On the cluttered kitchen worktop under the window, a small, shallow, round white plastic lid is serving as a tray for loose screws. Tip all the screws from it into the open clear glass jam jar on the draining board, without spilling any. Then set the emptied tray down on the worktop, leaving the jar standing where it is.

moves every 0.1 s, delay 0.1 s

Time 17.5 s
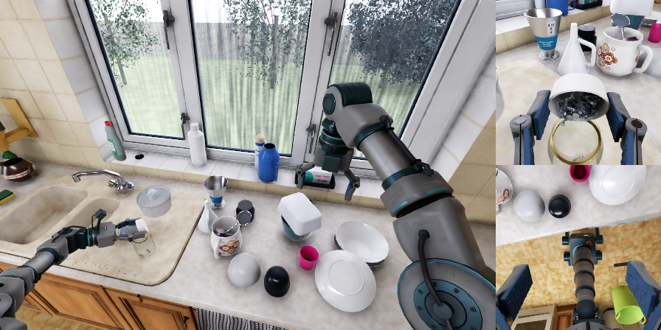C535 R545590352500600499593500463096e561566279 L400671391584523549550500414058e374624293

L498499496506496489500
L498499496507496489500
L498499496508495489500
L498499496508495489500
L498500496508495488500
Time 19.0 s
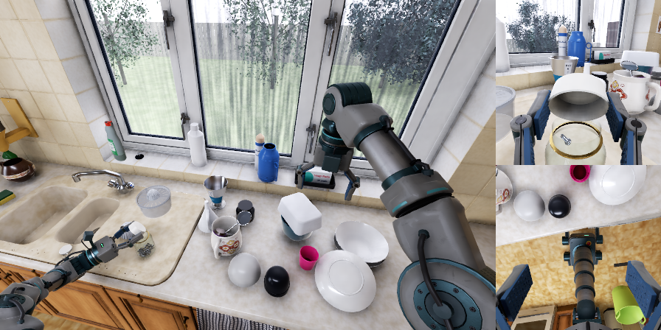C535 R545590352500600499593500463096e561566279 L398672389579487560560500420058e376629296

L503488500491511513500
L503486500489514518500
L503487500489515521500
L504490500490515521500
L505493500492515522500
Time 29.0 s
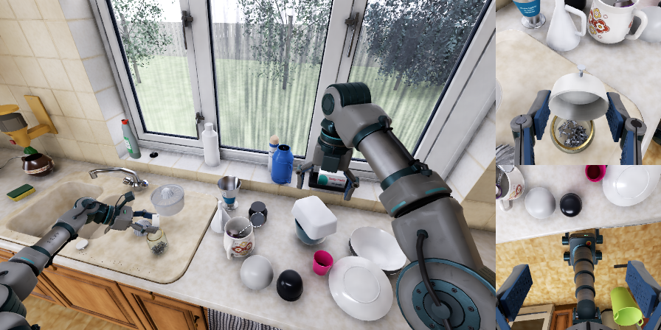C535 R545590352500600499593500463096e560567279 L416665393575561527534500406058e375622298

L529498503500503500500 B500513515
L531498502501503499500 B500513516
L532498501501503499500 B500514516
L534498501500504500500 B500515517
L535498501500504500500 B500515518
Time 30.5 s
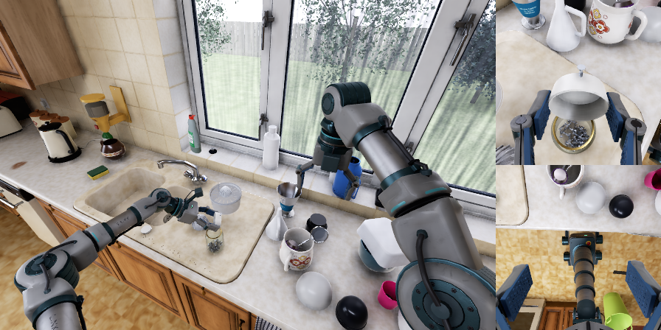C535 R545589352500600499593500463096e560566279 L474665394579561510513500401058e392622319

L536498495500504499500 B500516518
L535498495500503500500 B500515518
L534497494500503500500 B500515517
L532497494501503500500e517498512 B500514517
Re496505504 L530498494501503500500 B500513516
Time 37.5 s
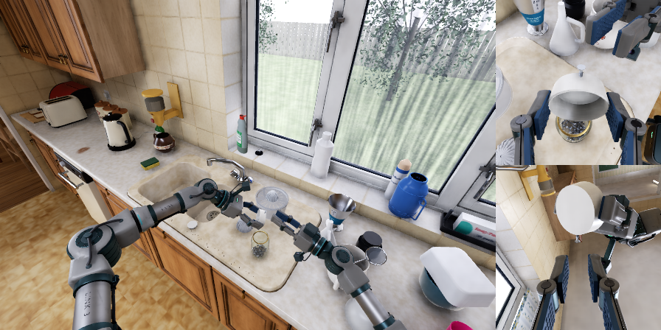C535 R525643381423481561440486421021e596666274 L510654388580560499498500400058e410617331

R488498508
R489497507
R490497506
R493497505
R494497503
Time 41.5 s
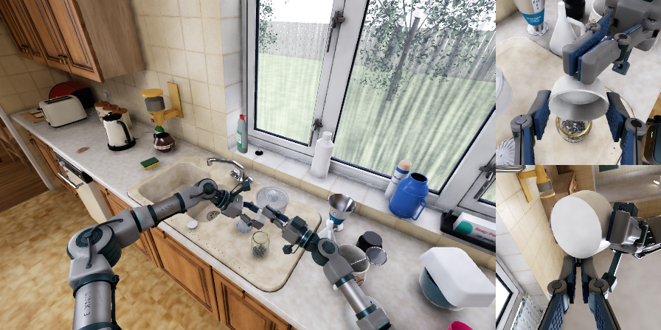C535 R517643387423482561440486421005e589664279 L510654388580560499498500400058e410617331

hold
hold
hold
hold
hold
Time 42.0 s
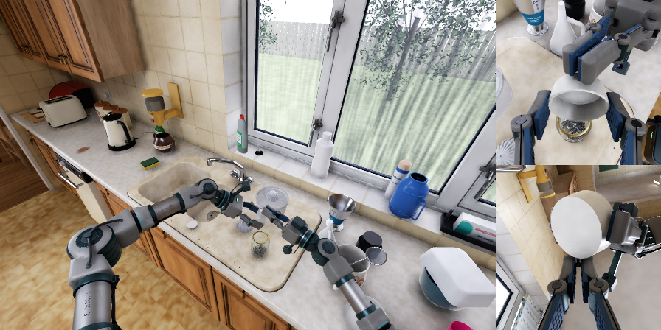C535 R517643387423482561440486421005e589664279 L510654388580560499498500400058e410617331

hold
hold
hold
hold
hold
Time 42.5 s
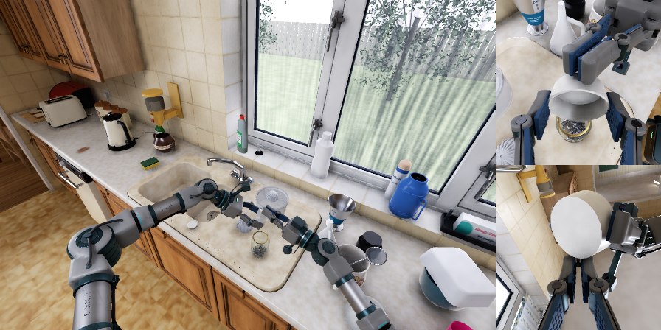C535 R517643387423482561440486421005e589664279 L510654388580560499498500400058e410617331

hold
hold
hold
hold
hold
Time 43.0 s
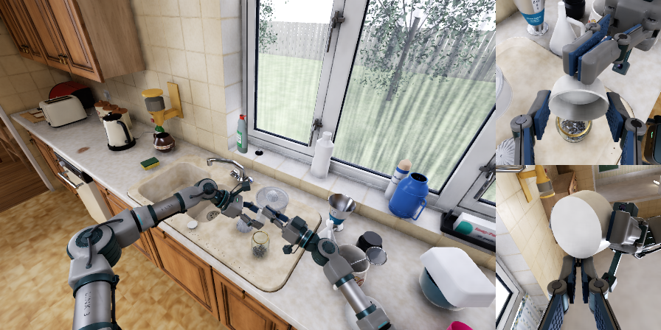C535 R517643387423482561440486421005e589664279 L510654388580560499498500400058e410617331

hold
hold
hold
hold
hold
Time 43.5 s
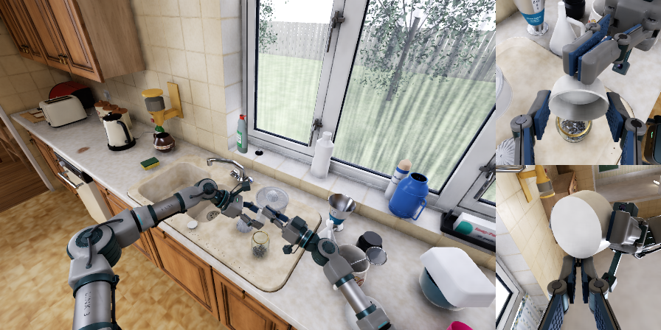C535 R518643387423482561440486421005e589664279 L510654388580560499498500400058e410617331

hold
hold
hold
hold
hold
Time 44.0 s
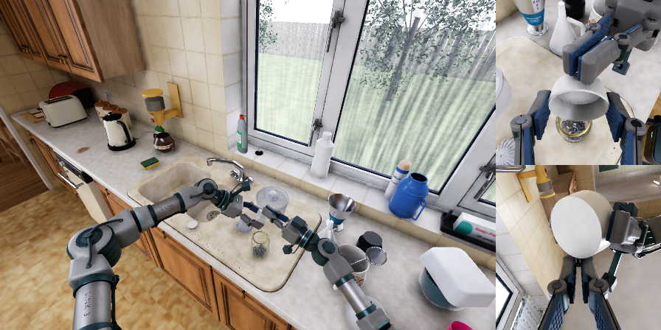C535 R518643387423482561440486421005e589664279 L510654388580560499498500400058e410617331

hold
hold
hold
hold
hold
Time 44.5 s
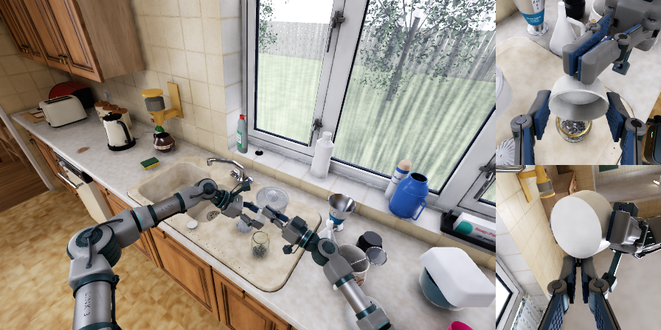C535 R517643387423482561440486421005e589664279 L510654388580560499498500400058e410617331

hold
hold
hold
R501497498
R501496498
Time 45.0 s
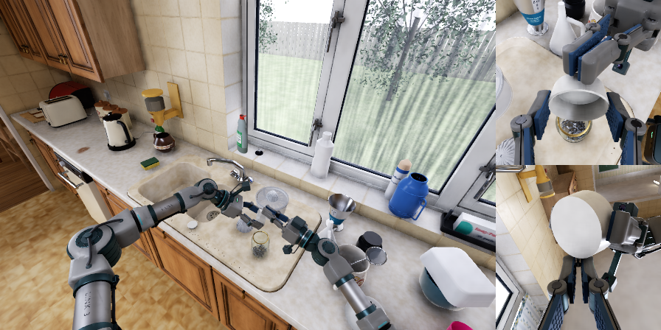C535 R518643387423482561440486421005e589664279 L510654388580560499498500400058e410617331

R501496498
R501496498
hold
hold
hold
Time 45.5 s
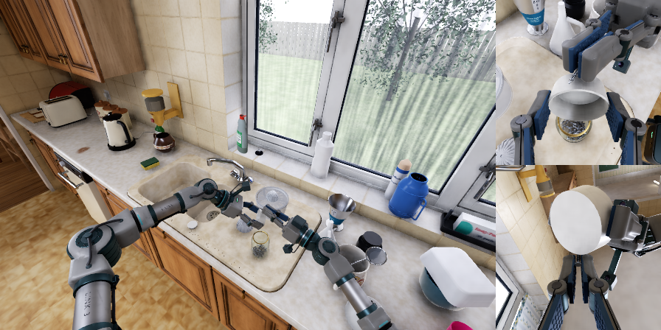C535 R518642387423482561440486421005e589663279 L510654388580560499498500400058e410617331

hold
hold
hold
hold
hold
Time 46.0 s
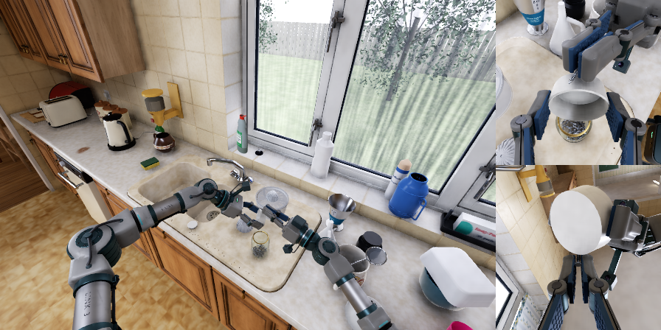C535 R518642387423482561440486421005e589664279 L510654388580560499498500400058e410617331

hold
hold
hold
hold
hold
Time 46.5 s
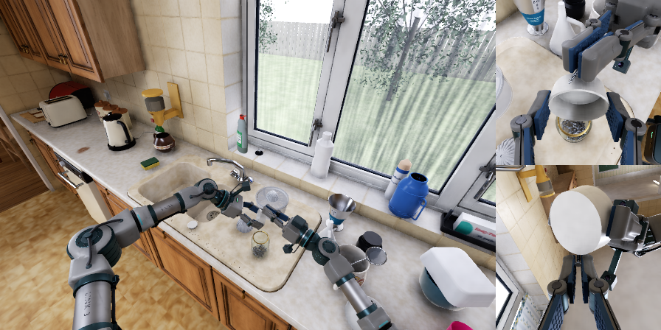C535 R518642387423482561440486421005e589664279 L510654388580560499498500400058e410617331

hold
hold
hold
hold
hold
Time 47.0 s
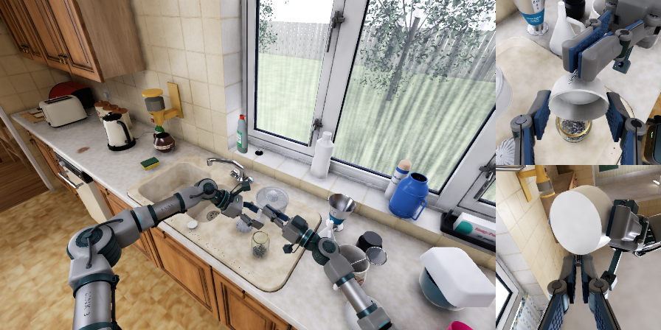C535 R518642387423482561440486421005e589664279 L510654388580560499498500400058e410617331

hold
hold
hold
hold
hold
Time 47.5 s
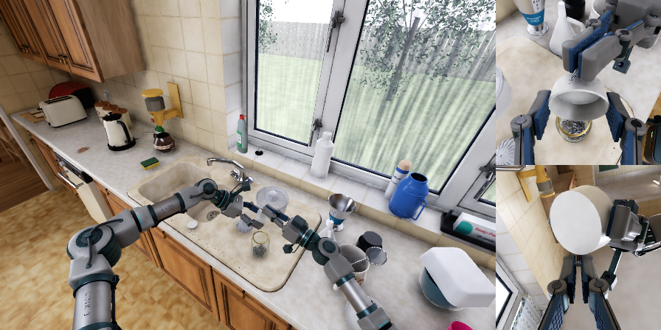C535 R518642387423482561440486421005e589664279 L510654388580560499498500400058e410617331

hold
hold
hold
hold
hold
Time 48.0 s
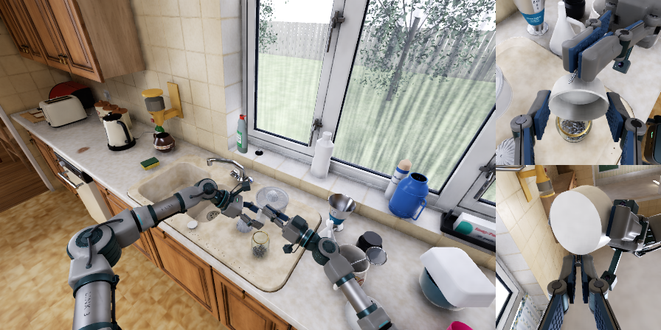C535 R518642387423482561440486421005e589664279 L510654388580560499498500400058e410617331

hold
hold
hold
hold
hold
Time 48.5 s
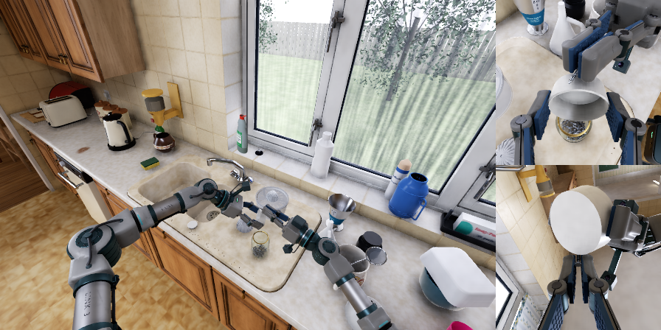C535 R518642387423482561440486421005e589664279 L510654388580560499498500400058e410617331

hold
hold
hold
hold
hold
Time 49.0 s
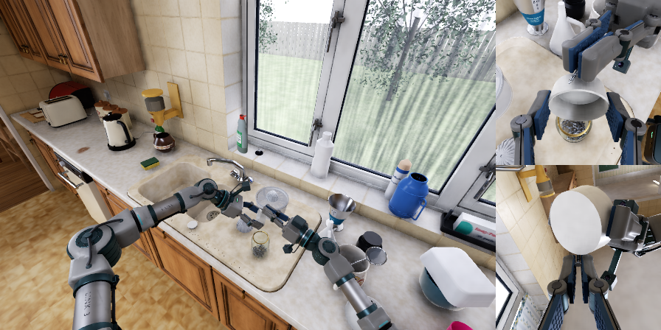C535 R518642387423482561440486421005e589664279 L510654388580560499498500400058e410617331

hold
hold
hold
hold
hold
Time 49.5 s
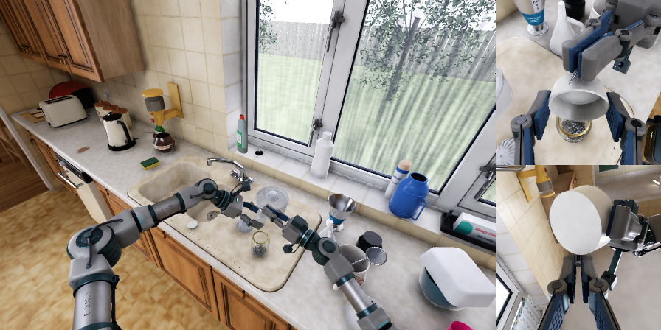C535 R518642387423482561440486421005e589664279 L510654388580560499498500400058e410617331

hold
hold
hold
hold
hold
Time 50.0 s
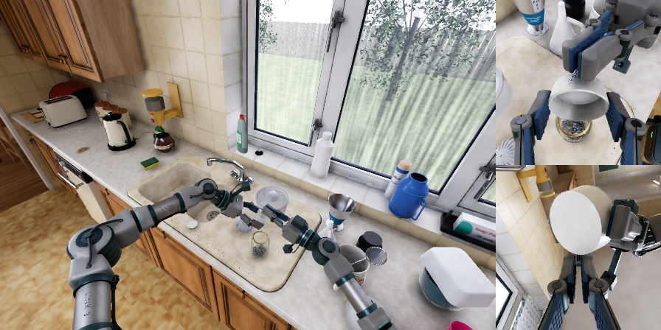C535 R518642387423482561440486421005e589664279 L510654388580560499498500400058e410617331

hold
hold
hold
hold
hold
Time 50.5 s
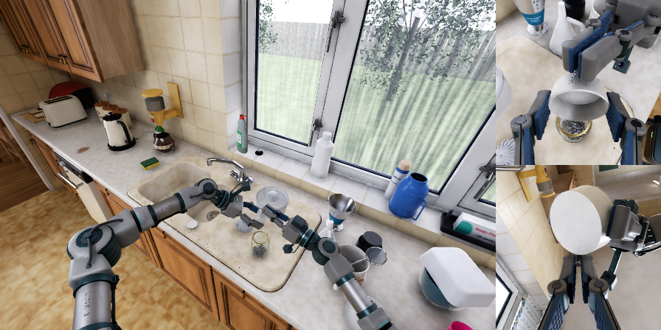C535 R518642387423482561440486421005e589664279 L510654388580560499498500400058e410617331

hold
hold
hold
hold
hold
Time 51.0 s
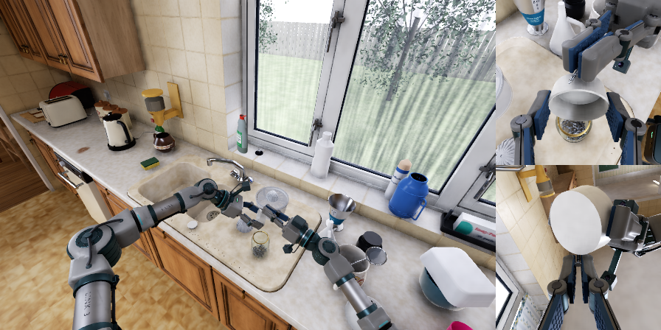C535 R518642387423482561440486421005e589664279 L510654388580560499498500400058e410617331

hold
R501495498 L499500498
R502492498 L497501497
R502491498500500498500 L491500496
R502493498498500496500 L483499495
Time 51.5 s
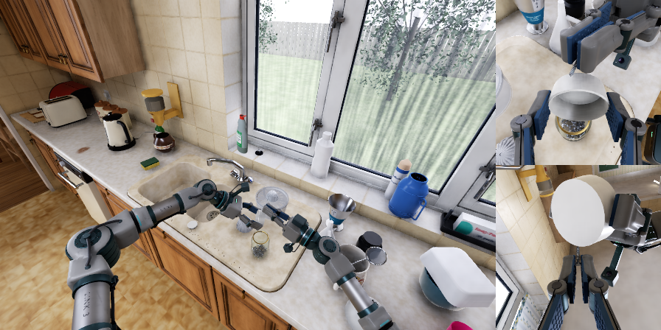C535 R518640387423483561440486421005e590662280 L508655387580560499498500400058e408618330

R500498498496499492500 L475498493
R499506498495499489500 L470498492
R497517499493499486500 L469498492
R496527499492499484500 L473499493
R496532500492498482500 L480498495
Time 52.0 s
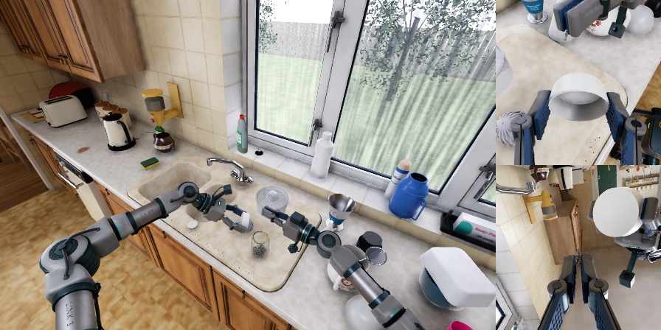C535 R516648387421506561439491421005e597649283 L493655385580560499499500400058e397619323

R496535500492498482500 L488498496
R496533500491499483500e492471512 L495498497
R497531499491499483500e488470514 L499498498
R499527499493499484500
R500523498494499486500
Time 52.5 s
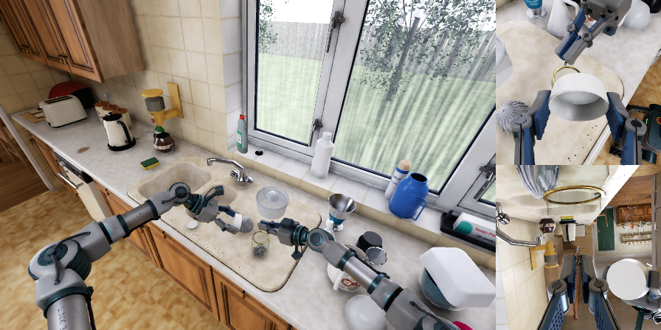C535 R514666388426539555440498420005e594635288 L489655384580560498498500400058e396619322

R500516498495499490500
R501510499497500494500
R500505498
R501500498500500499511
hold
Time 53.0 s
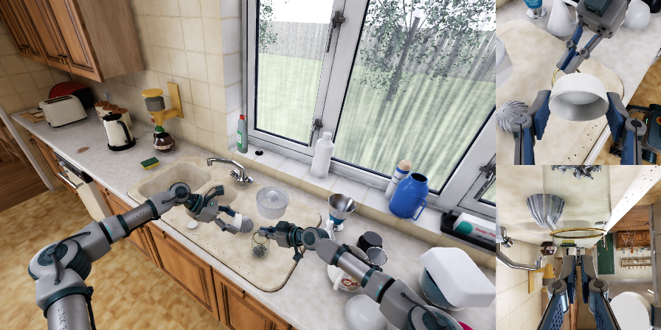C535 R514672388430549552440500420008e592632290 L489655384580560498498500400058e396619322

hold
hold
hold
hold
hold
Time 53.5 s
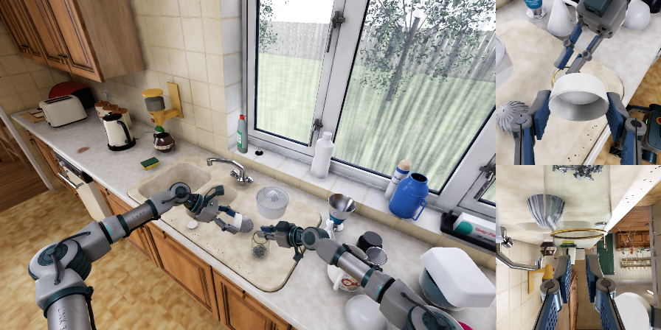C535 R514672388430550552440500420016e592632290 L489655384580560498498500400058e396619322

hold
R506486493499500499500
R514473487
R525462479498499497500 L502497494501502503500
R535456472497498495510 L504497489501505506500
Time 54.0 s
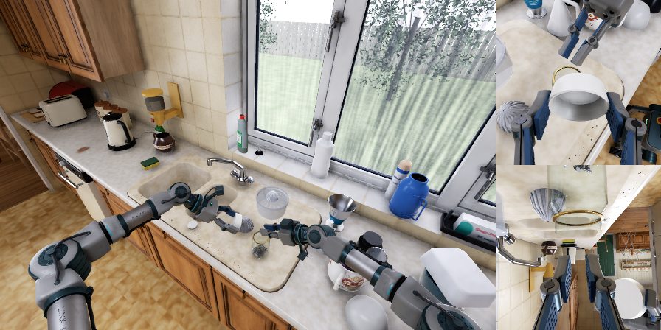C535 R520663383432552551441501420016e600623287 L490655383579561498497500400058e396619321

R542455467496497493500 L508497483501508509500
R545460465494496492522e530465475 L512498478501511513500
R546465464494496491500e526469475 L518498473502514517500
R547467463494496491515e525474473 L524499469504516519500e528481516
R549470462493496491500e523478472 L529502467505516519500e533480517
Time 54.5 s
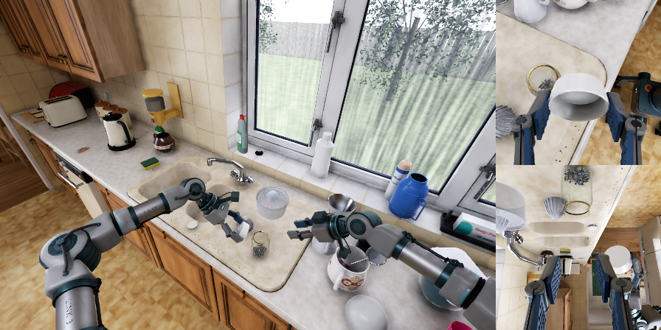C535 R544643366438566543445502417046e617604272 L497655371559579485475500403058e404612327

R550472460493496491516e521481471 L532503467506516519500
R550475459494496491500e519484471 L534506468508517519500
R550477459494496491511e517487471 L536508470509517518500
R550479459494496491500e516490470 L537511472509516517500
R551480459494497492504e515491469 L537514473510516516500
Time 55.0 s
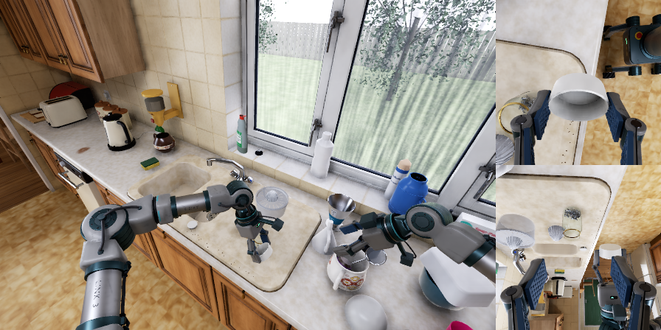C535 R571630345448579532450502413070e629595253 L515659356523596485446500416058e427602336

R551483458494497492500e514494469 L537517475512517515500
R551484457494497492500e512496470 L536519477513517515500
R551486456495497493500e512500468 L534521480514516514500
R551487456495497494500e511502468 L531524483515516513500
R550489456496497495500e510504469 L529526485516516511500
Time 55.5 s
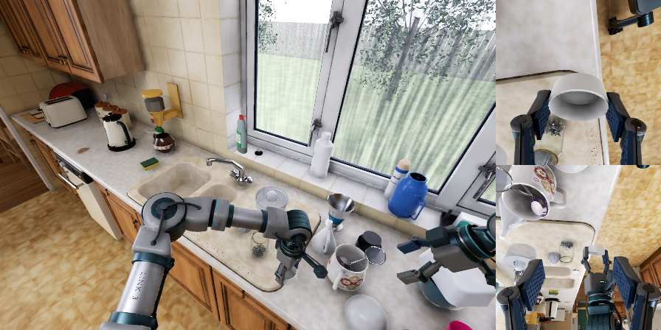C535 R598623323458588523454501411073e636594233 L533671345493599508422499437058e459597338

R548491458497498496500e509507470 L526530487516516510500
R542494462497499497500e507508473 L524538489515515508500
R535495467497499497500e505508480 L523543491513513506500
R526497475e503506485 L516540494509509504500
R517498483e502505490 L508533498505504501500
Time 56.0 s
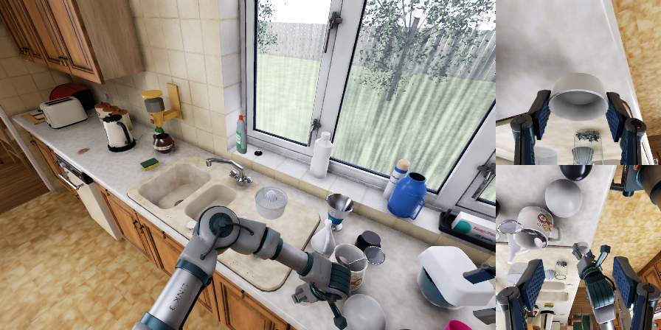C535 R620620304462590519456500410073e638598219 L546692341483592535409499458058e484605333

R507498491e501502496 L502524500
L499517500500501499500
L498509499
hold
hold
